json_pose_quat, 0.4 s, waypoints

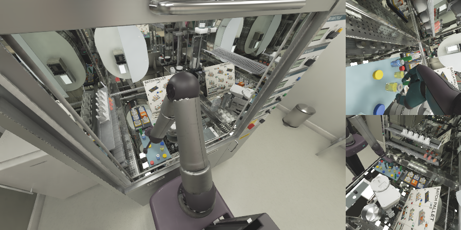R 503 45 71, 22 -38 -90, 86 50 0, 20, tips 15 22 124, 15 71 125, 7 44 74, -10 40 66, -22 39 59. Base. Camera 16 120 784, 63 -29 -72, -42 -91 0
{"arm": {"position": [0.503, 0.045, 0.071], "rotation": [0.194, 0.486, 0.845, -0.112], "gripper": 0.020, "thumb": [0.015, 0.022, 0.124], "index": [0.015, 0.071, 0.125], "middle": [0.007, 0.044, 0.074], "ring": [-0.010, 0.040, 0.066], "little": [-0.022, 0.039, 0.059]}, "base": [0.000, 0.000, 0.000]}

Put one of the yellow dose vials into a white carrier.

{"arm": {"position": [0.503, 0.045, 0.062], "rotation": [0.195, 0.486, 0.845, -0.112], "gripper": 0.014, "thumb": [0.015, 0.027, 0.124], "index": [0.015, 0.067, 0.125], "middle": [0.007, 0.044, 0.073], "ring": [-0.010, 0.040, 0.065], "little": [-0.021, 0.039, 0.058]}}
